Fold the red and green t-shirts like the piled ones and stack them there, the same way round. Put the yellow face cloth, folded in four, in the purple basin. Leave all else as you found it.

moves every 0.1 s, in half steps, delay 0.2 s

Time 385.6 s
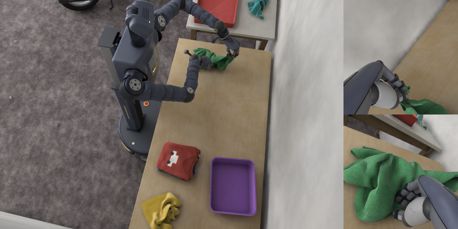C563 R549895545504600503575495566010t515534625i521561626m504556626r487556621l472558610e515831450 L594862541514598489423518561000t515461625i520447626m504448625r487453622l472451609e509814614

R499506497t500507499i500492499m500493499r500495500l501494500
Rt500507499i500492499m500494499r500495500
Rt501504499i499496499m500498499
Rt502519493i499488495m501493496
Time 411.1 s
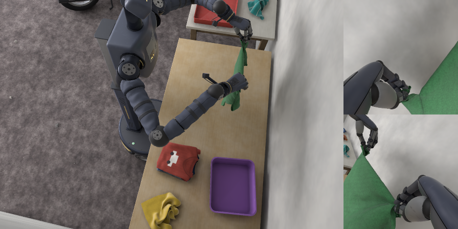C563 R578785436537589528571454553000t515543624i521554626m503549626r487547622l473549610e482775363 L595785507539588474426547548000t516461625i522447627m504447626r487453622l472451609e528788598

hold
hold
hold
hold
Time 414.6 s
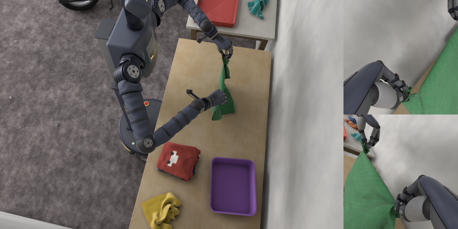C563 R560828440534590525572457554000t515543624i521554626m503549626r487547622l473549610e465794362 L576828512532591473431542559000t516461625i522447627m504447626r487453622l472451609e506796611

R452544511497500505500 L450544510504502505500
R451544513497498505500 L452544511504502505500
R452544511497500505500 L453544509504502505500
R452544511495500504500 L454544510504502505500
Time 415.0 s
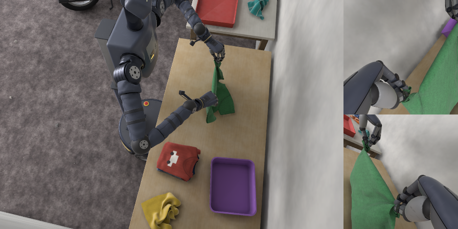C563 R548839443531592522574462555000t515543624i521554626m503549626r487547622l473549610e459798363 L564839514528593475431538562000t516461625i522447627m504447626r487453622l472451609e499797614

R453546512495500504500 L452544511504502505500
R454546510497500505500 L452546511504502505500
R454546510497500505500 L453546509504504505500
R454546510497500505500 L454546510504502505500
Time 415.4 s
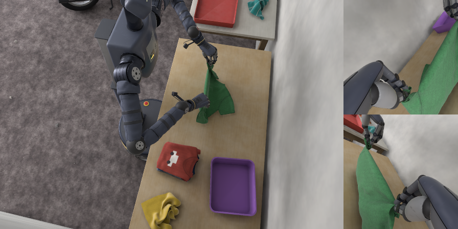C563 R538849446528594520575466557000t515543624i521554626m503549626r487547622l473549610e452802364 L554848517525594477430533563000t516461625i522447627m504447626r487453622l472451609e493797616

R453546512497500505500 L454546510504502505500
R453546512497500505500 L454546510504502505500
R454546510495500504500 L454546510504502505500
R454548510495500504500 L454548510504502505500
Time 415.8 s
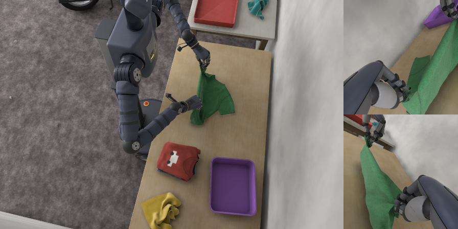C563 R528859448524595518576470557000t515543624i521554626m503549626r487547622l473549610e446806366 L544859519521596480431529566000t516461625i522447627m504447626r487453622l472451609e486799617

R454548510497500505500 L454548510504504505500
R455548509497500505500 L454548510504504505500
R457548510497500505500 L455548509504502505500
R457548510497500505500e476514514 L457548510505502503500
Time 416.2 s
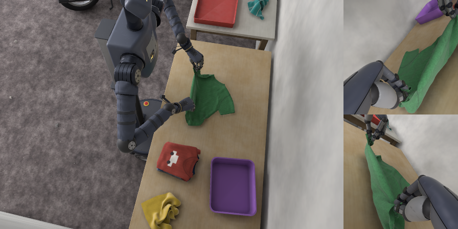C563 R519868450521596515577474558000t515543624i521554626m503549626r487547622l473549610e439810369 L535868521518597482431526567000t516461625i522447627m504448626r487453622l472451609e480801617

R457548510495500504500e477512515 L457546510505504503500
R460544509495500504500e479514516 L461544507504506505500
R467538509497500505500e482514515 L468538507504506505500
R476530505497500505500 L475528506502506504500
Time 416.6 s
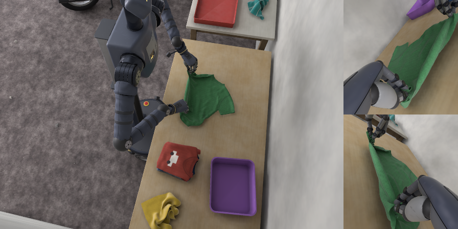C563 R508880452518598513578478559000t516543624i521554626m503549626r487547622l473549610e433813372 L524879524515598485432521570000t516461625i522447627m504448626r487453622l472451609e473803616

R484520504 L484520504502504504500
R492510502 L492510502
hold
R500500500 L500500500
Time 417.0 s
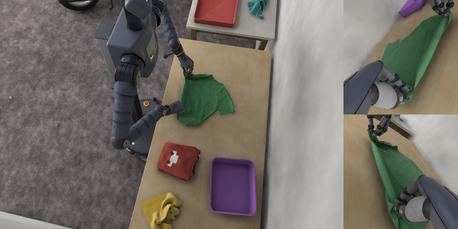C563 R502887454515598511579482559000t516544624i521554626m503549626r487547622l473549610e430816375 L518886525511598487434517573000t516461625i522447627m504448626r487453622l472451609e471805615

hold
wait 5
R501502503 L501500505502502501500
R499502509499500502500 L501502514502506501500
R500504516 L498506522503510502500
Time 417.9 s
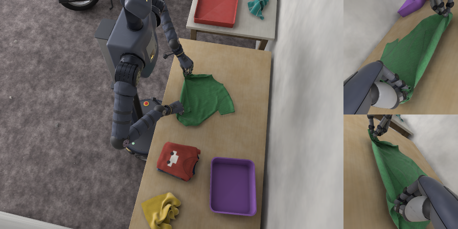C563 R502887454515598511579482559000t516544624i521554626m503549626r487547622l473549610e430816375 L518887525511599487434517573000t516461625i522447627m504448626r487453622l472451609e471805615

R501506519 L496508526505512503500
R500508523 L497508528505514503500
R500508523 L501510531505516503500
R499508521 L502512529505518503500
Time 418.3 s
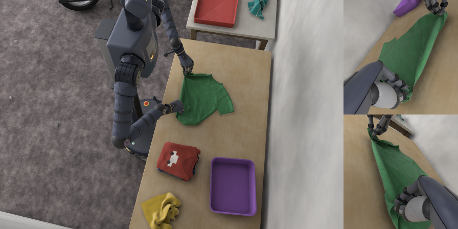C563 R502888456514598510579483559000t516544624i521554626m503549626r487547622l473549610e430818377 L518887529509599489438515577000t516461625i522447627m504448626r487453622l472451609e475801617

R499508518 L504512525502518504500
R500508516 L505512524502518504500
R501508514 L506512522503518502500
R500506512 L506512517503516502500
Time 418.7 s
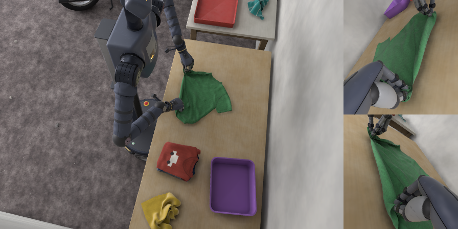C563 R502890462514599510579483559000t516544624i521554626m503549626r487547622l473549610e430822381 L518890536506599491449510585000t517461625i522447627m504448625r487453622l472451609e483795619

R499506509 L505510515503514502500
R500504504 L505508512502510501500
R501502503 L503506506502508501500
hold
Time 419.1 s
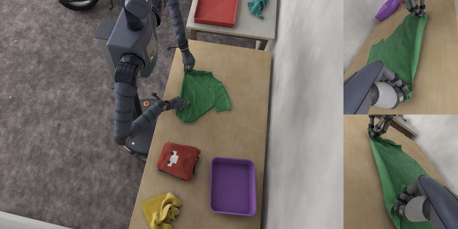C563 R502891464514598510579483559000t516544624i521554626m503549626r487547622l473549610e430824383 L519893540503600493460508591000t517461625i522447627m505448625r487453622l472451609e491791619

hold
hold
hold
hold
hold
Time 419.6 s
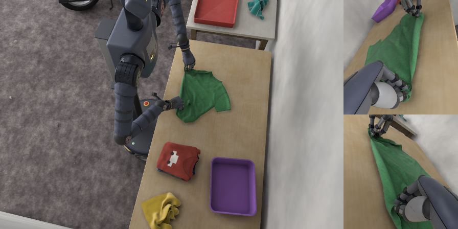C563 R502892465514598510579483559000t516544624i521554626m503549626r487547622l473549610e431824384 L520893540503600494463507593000t517461625i522447627m505448625r487453622l472451609e494790619

hold
R499500497
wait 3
Rt503528485i499481492m502491495r500502500l499502500 L499498502t502468484i497520491m500507496r500498500l500498500
R500498500t501509494i500496497m501504498r500511501l498507501 Lt500487494i498503498m500496499r500493500l498491501
Rt500486500i501512500m501514500r499521501l498522501 L500496500t498510499i499488500m500485500r500482501l498479501
R500496500t499477501i503517499m500524501r499521500l499522500 L500496500t499520500i500484499m500481500r500481500l500478500
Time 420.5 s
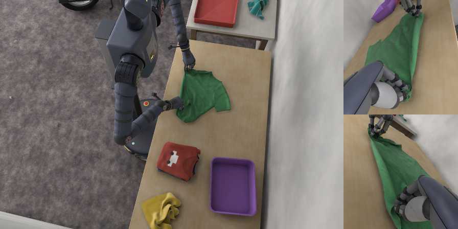C563 R502892464514598510579483559000t515544624i521554626m503549626r487548622l473549610e430824384 L520893540503600494463507593000t517461625i522447627m504448625r487453622l472451609e493790619

Rt499474502i501517499m500520500r501514499l501517499 L502496501t499523501i500482499m500482501r501487500l501485499
R500496500t500486501i501510499m500510499r501507499 L502496501t499519500i500489498m500491500r501492499l502493499
Rt500496500i500503500l501503499 L500496500t500506500i500497499m500498500r500494500l501497499
R500496500i500499500 L500496500t500499500
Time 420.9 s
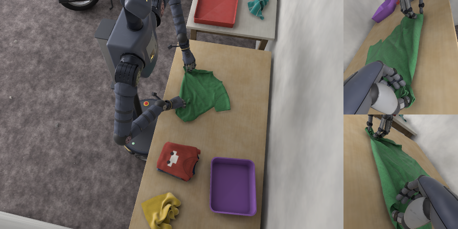C563 R502891464514599510579483559030t515525624i521570625m504571626r486570622l471572610e430824383 L520892541503600494463507593030t515475624i521431626m504430625r487434622l472428610e494789619

L500496500
R500498500 L500496500t500497500
R500498500
hold
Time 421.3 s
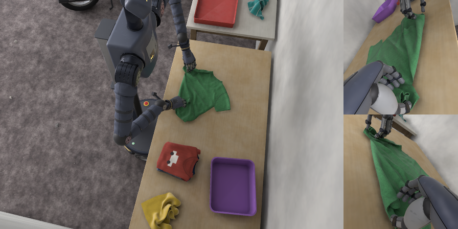C563 R502890464514599510579483559037t515521624i521573625m504573625r487573621l472575609e431824383 L520892541503600494463507593038t515480624i521428625m504428625r487428622l473426609e494788619

hold
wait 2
R499488497 L499486502
R499472497499500502500 L499472502
R502458497 L501458503498502499500
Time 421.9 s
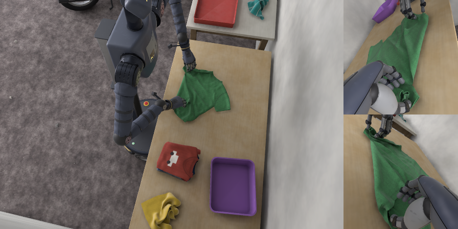C563 R502890464514599510579483559037t515521624i521572625m504573625r487573621l472575609e431824383 L520891541503600494463507593036t515479624i521428625m504428625r487428622l473425609e494788619

R504448498499500502500 L502448504498504499500
R509442496499500502500 L503444506500508500500
R513444498498502503500 L505446508502510501500
R521456501 L507458509502510501500
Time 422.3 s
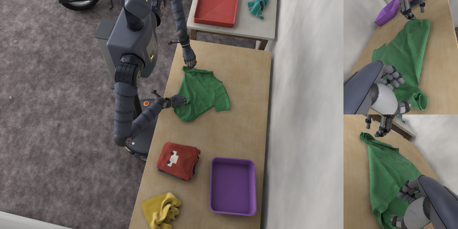C563 R503882464513599510579484559037t515521624i521572625m504573625r487573621l472575609e432822380 L520883541503600493464508593036t515479624i521428625m504428625r487428622l473425609e494781622

R525468501499504502500 L505472508500508500500
R525474501499506502500 L505476508500508500500
R530474501499506502500 L508476507500510500500
R538472502498506503500 L509476508500512500500
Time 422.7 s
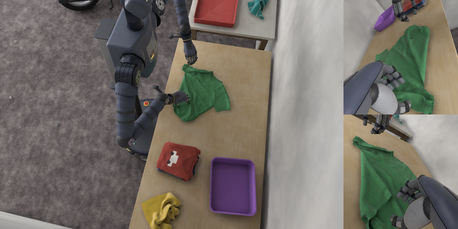C563 R507872463511599508580486558037t515521624i521572625m504573625r487573621l472575609e436821379 L521873543503600494471507595036t515479624i521428625m504428625r487428622l473425609e497771623

R546472501498508503500 L510476506501512503500
R555470502498510503500e549512515 L512474507501514503500
R568468503498512503500e561514522 L516470509500518500500
R577466503498514503500e568518531 L516466509500520500500
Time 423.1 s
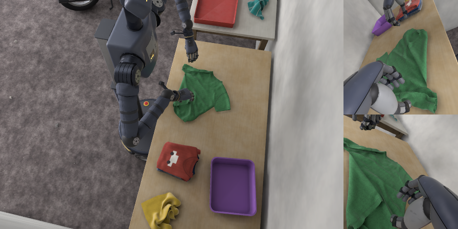C563 R514866464510599507583488554037t515521624i521572625m504573625r487573621l472575609e443824381 L523868545502600494478506597036t515479624i521428625m504428625r487428622l473425609e495767624

R578466506498516503500e569516533 L516466509500520500500
R576468505499516502500 L515466506500518500500
R573470506497514501500 L513468505502516501500
R569470508499512502500 L511470504502516501500
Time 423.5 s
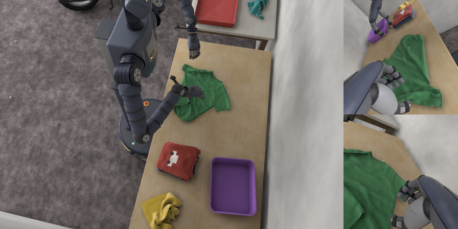C563 R530859464507600504589491545037t515521624i521572625m504573625r487573621l472575609e457827387 L526861547501600494492506600036t515479624i521428625m504428625r487428622l473425609e493764624

R569470508499512502500 L511470504500516500500
R569474508499512502500 L511470504500514500500
R570476511499512502500 L511472504500514500500
R571476514499512502500 L510474503502514501500
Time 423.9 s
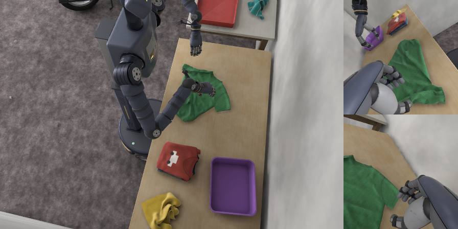C563 R546853465506600503593493536037t515521624i521572625m504573625r487573621l472575609e471828395 L529854548500600495505505600036t515479624i521428625m504428625r487428622l473425609e492763625

R573478515499514502500 L511474502502512501500
R571480514499514502500 L509476501500512500500
R565484512500512500500 L507480500500512500500
R554488511498510499500 L505482499500510500500
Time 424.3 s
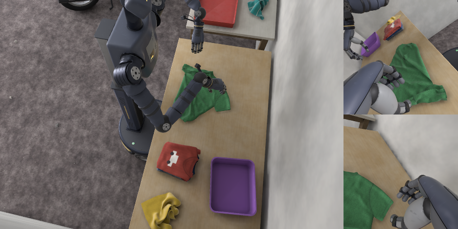C563 R559848468505600502596495529037t515521624i521572625m504573625r487573621l472575609e484826404 L531849549499600495514505599036t515479624i521428625m504428625r487428622l473425609e492763625

R540492507498506499500 L503486499500506500500
R526494506500504500500 L503492499
R512496503 L500498500500502500500
hold
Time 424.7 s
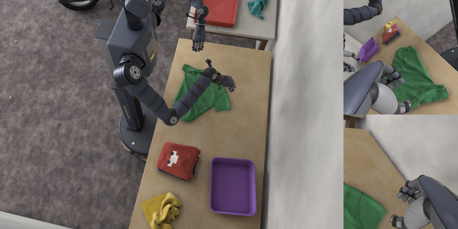C563 R573845470504600501598496520037t515521624i521572625m504573625r487573621l472575609e493823411 L532844549499600495522505598036t515479624i521428625m504428625r487428622l473425609e492763625

L498500499
hold
R498502499
R500510500e500508496 L500510500e497512501
R500524500e503522495 L500524500e497528501
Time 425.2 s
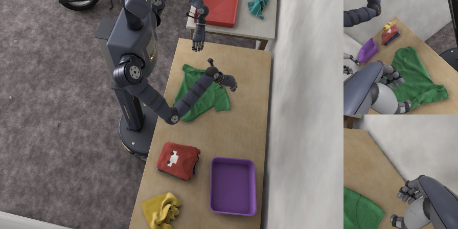C563 R575844471504600501598496519037t515521624i521572625m504573625r487573621l472575609e494822412 L532844549499600495523505597036t515479624i521428625m504428625r487428622l473425609e493763624

R500538500e501538498 L503538499e500540500
R500550500e497546501 L500550500e503544499
R500554500e496546500 L500554500e505544499
R500548500e498544499 L500548500e503542499
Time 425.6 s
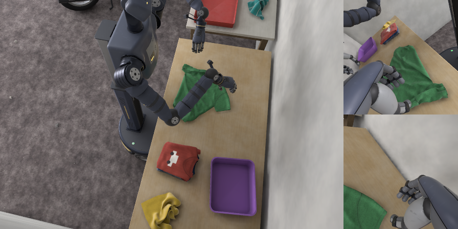C563 R575848471504600501598496519037t515521624i521572625m504573625r487573621l472575609e495827411 L532848549499600495522505597036t515479624i521428625m504428625r487428622l473425609e493768624

R500540500e500542500 L500540500e500542500
R500540500e500542500 L498540499e497542501
R500542500e500542500 L500542500e500542500
R500542500e500542500 L500540500e500542500
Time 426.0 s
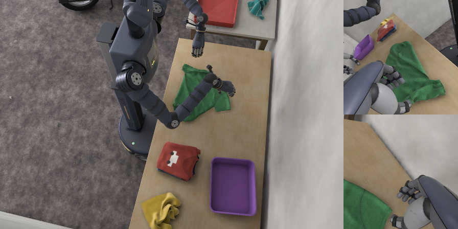C563 R575860471504600501598496519037t515521624i521572625m504573625r487573621l472575609e494837411 L532860549499600495522505597036t515479624i521428625m504428625r487428622l473425609e493778624

R498540499e500542500 L500538500e497540501
R498536499e500540500 L500538500e497540501
R500530500e503538499 L498532499e495538501
R500518500e505526499 L500518500e495528501
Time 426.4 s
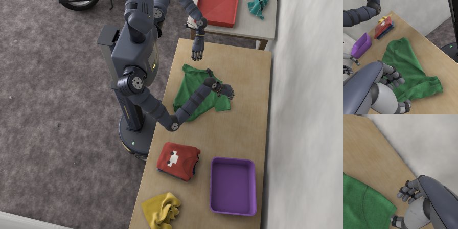C563 R575868471504600501598496519037t515521624i521572625m504573625r487573621l472575609e494846411 L532868548499600495522505597036t515479624i521428625m504428625r487428622l473425609e493787624

hold
hold
hold
hold
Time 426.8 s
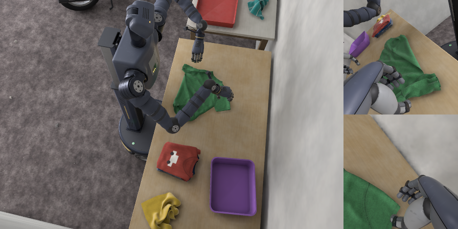C563 R575874471504600501598496519037t515521624i521572625m504573625r487573621l472575609e495851411 L533873549499600495522505597036t515479624i521428625m504428625r487428622l473425609e492793625

hold
R505504508t500503500r500499500l501499500 L498504492503500499500t500496500i500504500m500504500r500504500l500504500
R510506515500502500500t501509499i500496500m500498500 L494510483507500500500
R516510524500504500500t500503500i500499500m500499500 L491516472511500497500t500496500
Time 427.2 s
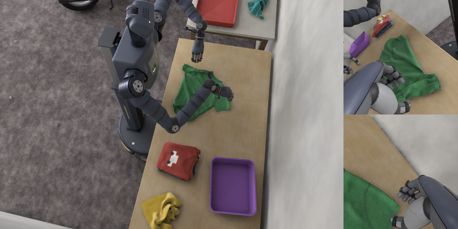C563 R575874471504600501598496519037t515521624i521572625m504573625r487573621l472575609e495851411 L532873548499600495522505597036t515479624i521428625m504428625r487428622l473426609e492792625

R520518528t501508498i500495499m500497499l500499500 L490522466514500496500t500493499i500503500
R522524529499504497500t499496500i500501500m500499500 L488528465514500496500t500499500i500501500m500501500
R520530528 L488534465513500498500t500494499i500503500m500502500
R515536523t499494501 L489536471511500497500t500502500i500499500m500501500
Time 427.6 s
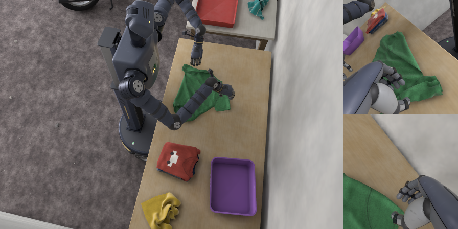C563 R579877476504600501598496517026t516528623i521569625m504571625r487572621l473574609e497851416 L530877543501600504522496597025t515472624i521433625m504432625r487432622l473429609e498794623

R511538516 L492538482508500498500
R508538510 L494538490505500499500t500504501m500499500
R505538508 L497536494505500499500
R502532504500502500500 L498530496e520506489
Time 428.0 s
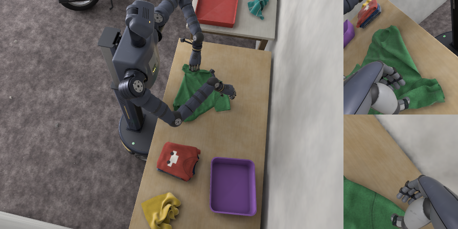C563 R582885480504600500599496516033t515523624i521571625m504571625r487572621l473573609e498852422 L529886538502599512522488597026t515473624i521432625m504433625r487432622l473429609e506798619

R500522500 L498520499
R500510500 L500508500
hold
L500500500
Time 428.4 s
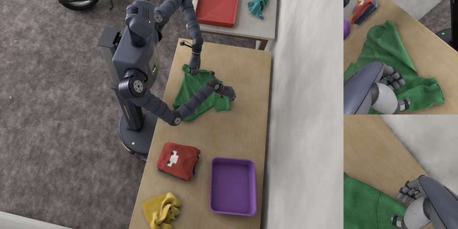C563 R583891481504600500599496515033t515523624i521571625m504571625r487572621l473573609e497853424 L528891537503599514522486597028t515475624i521432625m504432625r487432622l473429609e510800617

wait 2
R500506500 L500504500
R500512500 L502508501
R498514499 L504510500
R500514500503500499500 L503510499
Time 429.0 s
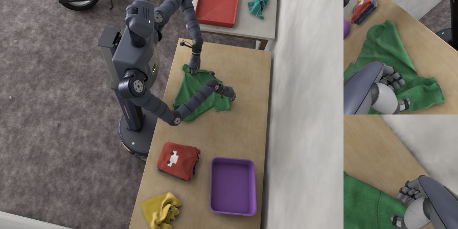C563 R583892481504600500599496515033t515523624i521571625m504571625r487572621l473573609e497853424 L528892537503599514522486597028t515475624i521432625m504432625r487432622l473429609e511800617

R501514498 L503510499
R499514497 L503510499501500498500
L502506501
hold
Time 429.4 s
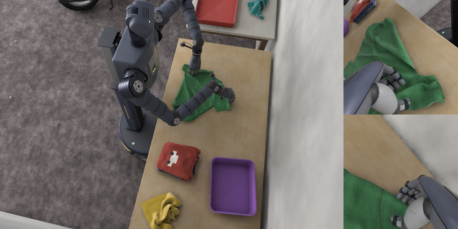C563 R583895481505600501599495515033t515523624i521571625m504571625r487572621l473573609e496854424 L529894537503599514522486596028t515475624i521432625m504432625r487432622l473429609e512801616

hold
R500500500
Lt500496500i500503500m500504500r500505500l500504500
Lt500495500i500504500r500506500l500505500
Lt500495500m500505500r500506500l500505500
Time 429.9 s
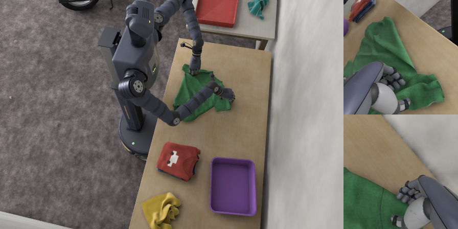C563 R583895481505600501599495515033t515523624i521571625m504571625r487572621l473573609e495854424 L529895537503599514522486596028t515475624i521432625m504432625r487432622l473429609e512802616

Lt500496500i500504500m500505500r500506500l500505500
Lt500496500i500504500m500505500r500506500l500504500
Lt500496500i500504500m500505500r500506499l500504500
Lt499496500i500504500m500505500r500506499l500504500
